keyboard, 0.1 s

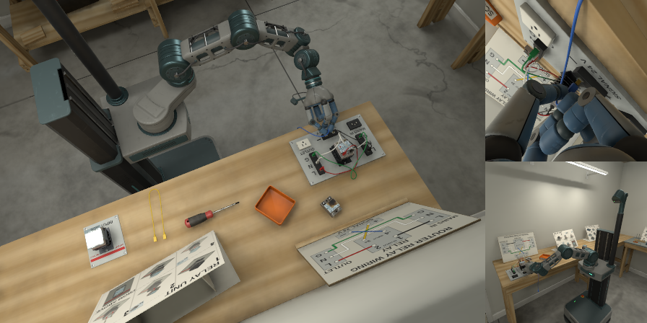R 229 1077 559, 27 47 -84, 95 3 32, 0, tips 0 -9 157, -23 0 98, 0 10 156, 12 0 135. Base. Camera 1996, -7 92 38, 100 7 0

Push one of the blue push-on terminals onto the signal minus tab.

> f1
